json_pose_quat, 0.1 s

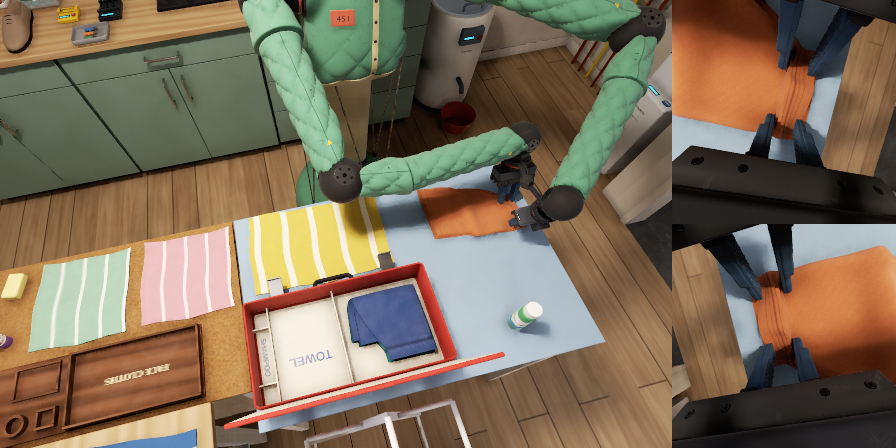R 612 360 839, 31 0 -95, 0 -100 0, 26. L 694 359 839, -30 0 -95, 0 100 0, 27. Base. Camera 1119 -261 1836, -48 9 -87, 23 97 -3
{"right": {"position": [0.612, 0.360, 0.839], "rotation": [0.001, -0.988, -0.001, -0.157], "gripper": 0.026}, "left": {"position": [0.694, 0.359, 0.839], "rotation": [0.153, -0.001, -0.988, 0.000], "gripper": 0.027}, "base": [0.000, 0.000, 0.000]}

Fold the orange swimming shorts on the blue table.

{"right": {"position": [0.612, 0.355, 0.837], "rotation": [0.002, -0.988, -0.001, -0.157], "gripper": 0.021}, "left": {"position": [0.694, 0.355, 0.837], "rotation": [0.157, 0.000, -0.988, -0.002], "gripper": 0.021}}
